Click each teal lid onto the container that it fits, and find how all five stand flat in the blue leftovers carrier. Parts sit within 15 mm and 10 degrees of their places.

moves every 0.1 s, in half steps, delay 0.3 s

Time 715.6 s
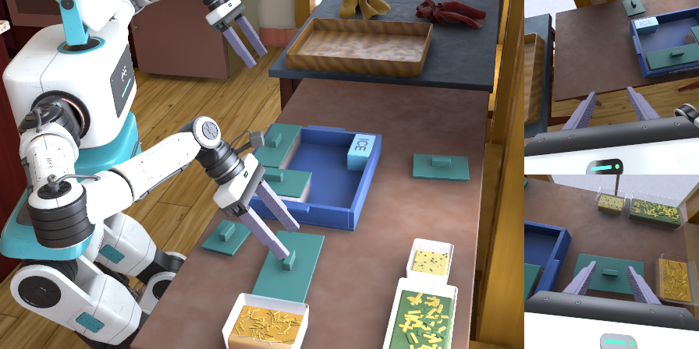C532 R502691493557581485475500403073e418635443 L484667663552583481467499406074e389636714

R501542502
R498538501
R498528501
R500514500
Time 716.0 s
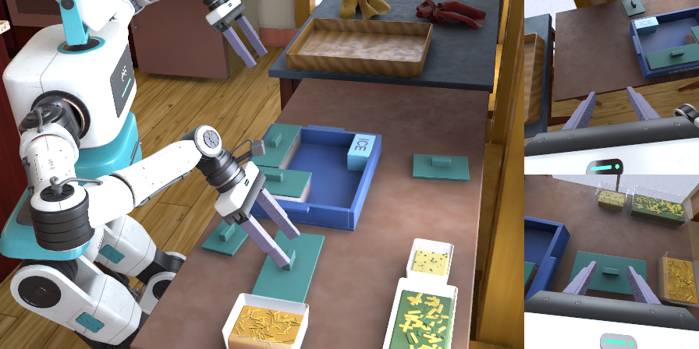C532 R502698493557581486476500403073e419636443 L484667663552583481467499406074e389636713

hold
hold
R500500500500500500460
R500500500500500500460
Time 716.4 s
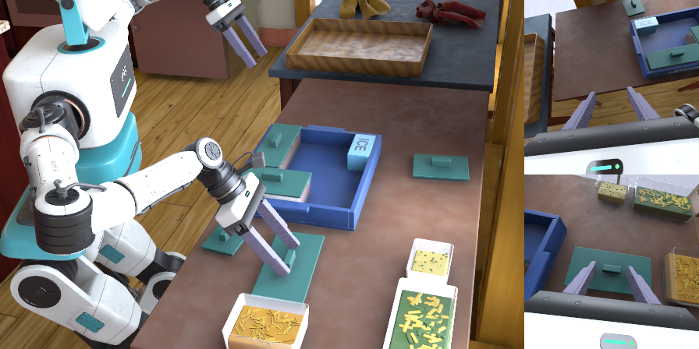C532 R502702493557581486476500403073e419638443 L484667663552583481467499406074e389636713

R500500500500500500460
R500500500500500500460
R500500500500500500460
R500500500500500500490
R500500500500500500490
